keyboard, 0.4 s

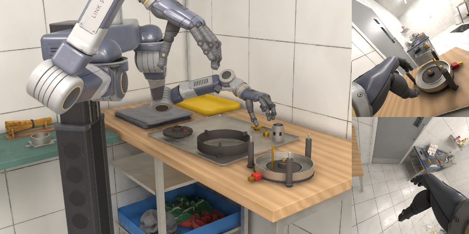R 20 156 937, 0 100 0, 97 0 -24, 96, tips 15 -12 123, 21 106 124, 4 106 125, -13 107 122, -28 104 102. L 305 492 1591, 28 86 -42, -55 50 66, 60, tips 15 -8 125, 23 -81 125, 6 -85 125, -10 -40 66, -22 -39 60. Base. Camera 647, -1 28 96, 100 4 0

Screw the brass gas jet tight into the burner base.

L> d18 w72 i6 q14 j6 x19 thumb 0 -6 0 index 0 3 0 middle 0 8 0
